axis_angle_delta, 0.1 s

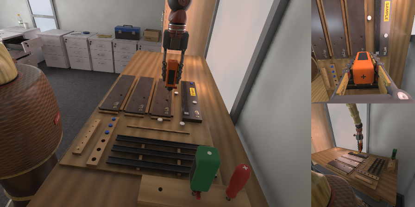R 687 5 197, 0 -1 -100, 96 -28 1, 41. Base. Camera 494 -615 487, 18 81 -55, 98 -17 6

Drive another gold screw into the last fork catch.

position: -0.1 0.0 -0.1; rotation: 0.37 -0.87 -0.32 0.1; gripper: 2.0
